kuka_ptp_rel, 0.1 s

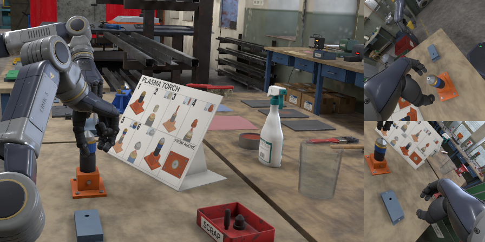R joints 59 66 -56 120 60 -96 27, 453 -221 218, 5 1 -100, 97 23 5, 31, tips 15 24 124, 23 69 125, 6 70 126, -10 40 66, -21 39 60. L joints 22 92 -75 48 117 -94 -74, 567 92 222, 1 1 -100, 26 97 1, 62, tips 15 -8 124, 24 -86 126, 6 -86 125, -10 -40 66, -22 -39 60. Torso joints 615. Base. Camera 26 -1096 527, 58 78 -25, 81 -59 4

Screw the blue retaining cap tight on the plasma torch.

R: PTP_REL {A1 0.34, A2 -0.66, A3 -0.58, A4 0.19, A5 -0.56, A6 0.40, A7 -0.27}
R: GRIP(30.9)
L: PTP_REL {A1 4.58, A2 -0.16, A3 0.17, A4 3.75, A5 -0.67, A6 2.37, A7 4.25}
L: GRIP(67.2)
L: SET_thumb({thumb_x -0.5, thumb_y 1.8, thumb_z 0.0})
L: SET_index({index_x 0.0, index_y -2.0, index_z 0.0})
L: SET_middle({middle_x 0.0, middle_y -2.0, middle_z 0.0})
SET_torso({t1 3.7})
